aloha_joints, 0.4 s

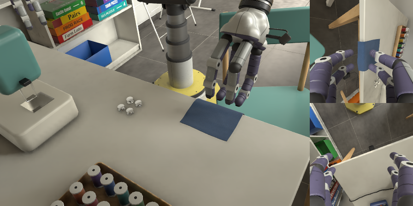R joints 128 51 -106 103 114 -97 -8, 648 -398 135, 0 0 -100, 53 85 0, 202, tips 29 -117 235, 29 116 235, -29 116 235, -29 -116 235. L joints 132 67 -128 113 -103 49 39, 815 498 21, 64 -12 -76, 74 -17 65, 55, tips 29 40 235, 29 -41 235, -29 -40 235, -29 41 235. Torso joints 348. Camera 1421 633 516, -66 -41 -64, -43 89 -13
[2.299, 1.176, -2.236, 1.978, -1.791, 0.860, 0.676, 0.27, 0.029, 0.040, 0.235, 0.029, -0.041, 0.235, -0.029, -0.040, 0.235, -0.029, 0.041, 0.235, 2.237, 0.898, -1.844, 1.790, 1.984, -1.696, -0.143, 1.00, 0.029, -0.117, 0.235, 0.029, 0.116, 0.235, -0.029, 0.116, 0.235, -0.029, -0.116, 0.235, 0.348]

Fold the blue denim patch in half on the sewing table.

[2.142, 1.246, -2.156, 2.024, -2.065, 0.711, 0.823, 0.28, 0.029, 0.040, 0.235, 0.029, -0.040, 0.234, -0.029, -0.040, 0.235, -0.029, 0.040, 0.235, 2.237, 0.895, -1.845, 1.788, 1.983, -1.699, -0.143, 1.00, 0.029, -0.117, 0.235, 0.029, 0.116, 0.235, -0.029, 0.116, 0.235, -0.029, -0.116, 0.235, 0.347]
